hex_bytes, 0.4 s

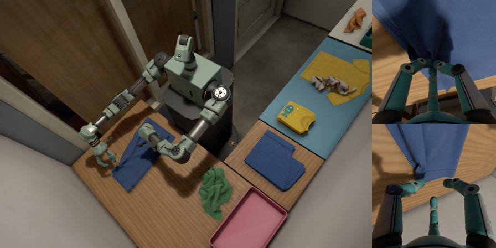R -699 1304 448, 31 83 -47, 29 -55 -78, 44, tips 0 -30 147, 26 15 147, -26 15 147. L -420 1386 566, 0 100 1, -82 0 58, 3, tips 0 6 146, 10 -6 146, -8 -7 147. Base. Camera 2204, -14 88 45, 99 16 0

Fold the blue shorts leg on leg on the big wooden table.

800800800800800800B048008008008008008008008008008177657DC800800800C4C800800800800800800800800800800800800
